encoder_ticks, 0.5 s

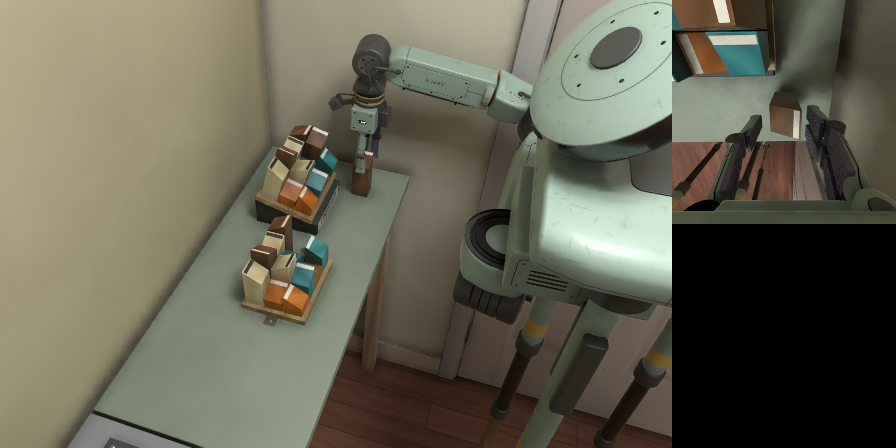R joints 104 106 -76 104 -71 99 7, 531 -352 101, 0 0 -100, -6 -100 0, 56. Torso joints 550. Base. Camera 309 713 932, 19 -70 -69, -96 -28 2
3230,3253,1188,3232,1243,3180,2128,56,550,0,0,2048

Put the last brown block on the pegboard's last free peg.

3231,3248,1182,3236,1237,3174,2130,0,550,0,0,2048
